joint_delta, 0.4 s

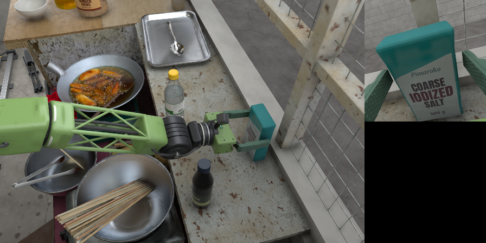R joints -5 87 34 12 -23 -10, 1403 108 110, 99 1 -14, 1 -100 0, 104. Torso joints 941. Base. Camera 1070 -384 774, 16 64 -75, 97 -25 -1

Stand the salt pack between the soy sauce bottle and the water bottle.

R501531417530550468494 B500500500
